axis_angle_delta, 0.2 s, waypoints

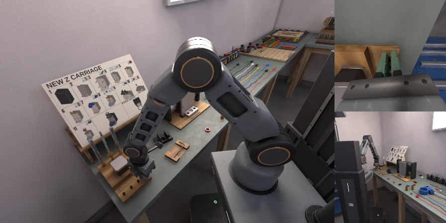R 460 -72 38, 1 -1 -100, -80 59 -1, 9. Base. Camera 337 301 637, 0 -80 -61, -100 6 -8

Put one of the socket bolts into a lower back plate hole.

position: 0.2 -0.1 1.9; rotation: 0.40 -0.91 0.10 0.1; gripper: 0.0
base: 0.0 0.0 0.0
